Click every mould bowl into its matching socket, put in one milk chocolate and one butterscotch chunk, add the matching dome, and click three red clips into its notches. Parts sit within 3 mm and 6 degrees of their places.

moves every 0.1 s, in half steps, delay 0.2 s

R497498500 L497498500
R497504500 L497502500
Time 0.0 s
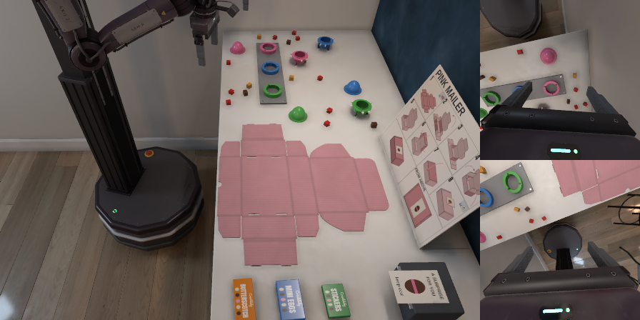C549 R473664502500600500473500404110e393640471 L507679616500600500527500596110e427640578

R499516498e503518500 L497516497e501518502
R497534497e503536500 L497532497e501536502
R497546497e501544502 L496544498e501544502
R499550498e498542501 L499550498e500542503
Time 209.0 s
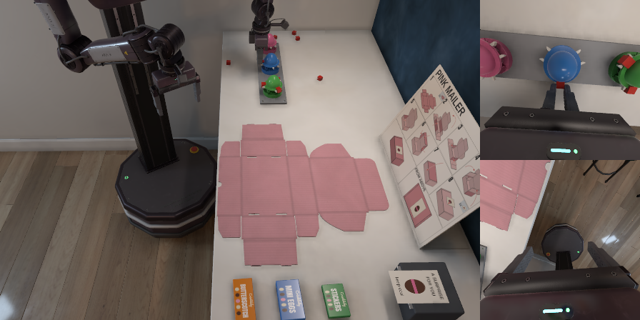C549 R452684462500600500413500450110e374659496 L517715566498600500500500400014e528574590

hold
hold
L517500502
L508500501
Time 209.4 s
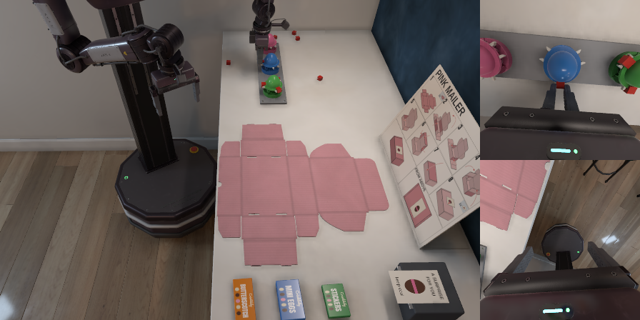C549 R452684462500600500413500450110e374659496 L517715566497600500500500400014e528574590

L501500502
L494500502
L493500501
hold
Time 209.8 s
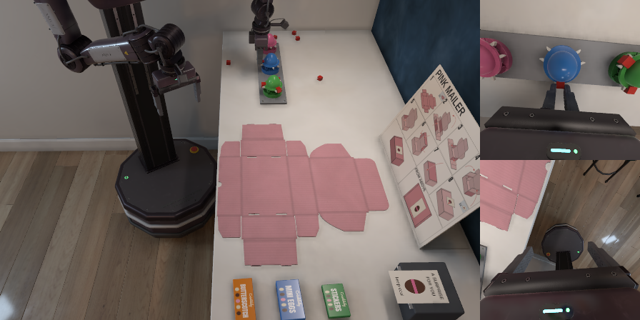C549 R452684462500600500413500450110e374659496 L517715566499600500501500400014e528574590

hold
L493498501500500500510
L494498502500500500508
hold
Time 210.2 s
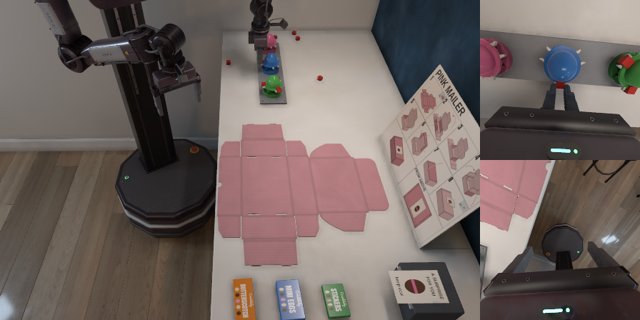C549 R452684462500600500413500450110e374659496 L517715566501600500501500400014e528574590

hold
L497500500
hold
L500494500
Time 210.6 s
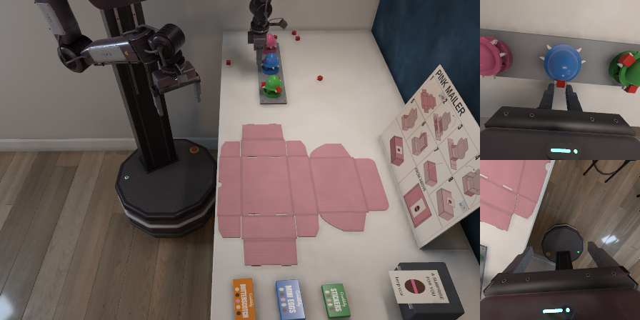C549 R452684462500600500413500450110e374659496 L516715566500600500501500400022e528574590

L498482501
L507462499500504500500
L523440494500510500500
L549436487500520500511
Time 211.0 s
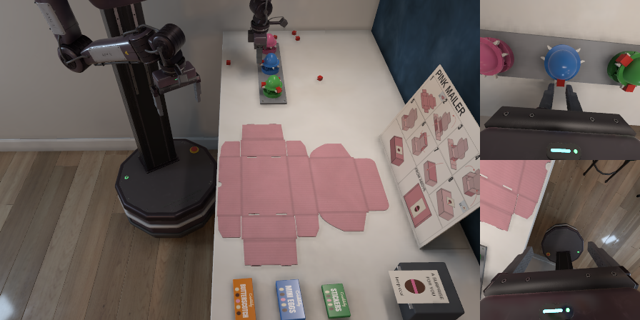C549 R452684462500600500413500450110e374659496 L517711566500600500499500400022e528570589

L580452480500532500500
L603474477500540500500
L613490476500542500500
L616498474500544500500
